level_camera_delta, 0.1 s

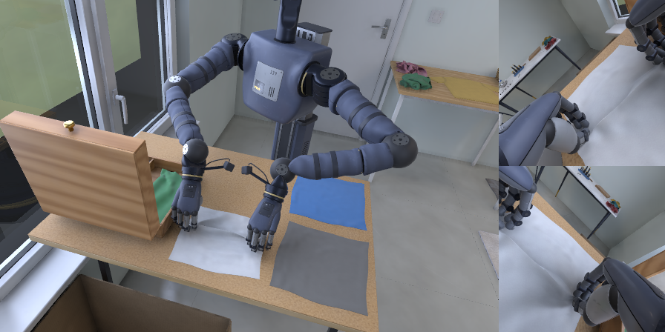R -99 735 706, -1 100 -4, -7 -4 -100, 0, tips 15 34 122, 21 48 124, 4 51 123, -13 48 121, -28 50 109. L 83 735 660, -3 100 -4, 41 5 91, 3, tips 16 -41 123, 20 -56 125, 4 -62 125, -13 -56 122, -28 -58 109. Base. Camera 1569, 5 58 81, 100 -9 0

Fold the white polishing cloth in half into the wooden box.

R500502500500500500499t500502500i500496499m500498501r500499501l500500500 L502506501501500499504t500504501i500500500m500500500r500501500l500501500 B500500500
